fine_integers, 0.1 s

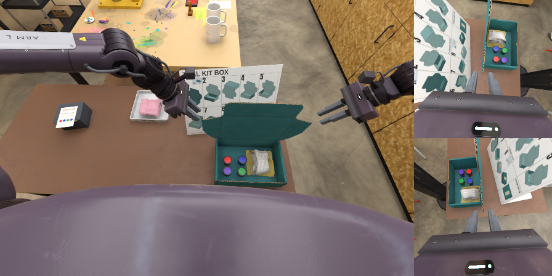R 453 -374 266, -1 54 -84, 100 1 0, 23. L 447 53 266, 1 -55 -84, -100 -2 0, 24. Base. Camera 119 1 740, 45 2 -89, 5 -100 0
45347,-37384,26633,-18786,-19070,-5568,2315,44735,5346,26640,19137,-18762,5694,2367,0,0,0

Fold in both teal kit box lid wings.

45332,-36799,25737,-18782,-19064,-5560,2015,44766,4742,25733,19136,-18761,5689,2067,4,-11,-2
